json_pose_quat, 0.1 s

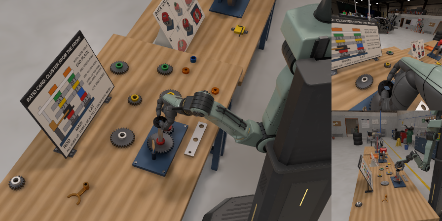R 206 439 168, -3 44 -90, 100 7 0, 18, tips 23 30 130, 23 80 131, 8 54 76, -14 52 67. Base. Camera -890 592 1464, 66 -11 -75, -16 -99 0
{"arm": {"position": [0.206, 0.439, 0.168], "rotation": [0.166, -0.664, -0.713, -0.156], "gripper": 0.018, "thumb": [0.023, 0.030, 0.130], "index": [0.023, 0.080, 0.131], "middle": [0.008, 0.054, 0.076], "ring": [-0.014, 0.052, 0.067]}, "base": [0.000, 0.000, 0.000]}

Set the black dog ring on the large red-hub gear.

{"arm": {"position": [0.205, 0.439, 0.165], "rotation": [0.167, -0.662, -0.715, -0.150], "gripper": 0.003, "thumb": [0.023, 0.041, 0.125], "index": [0.024, 0.070, 0.126], "middle": [0.008, 0.053, 0.076], "ring": [-0.014, 0.051, 0.068]}}
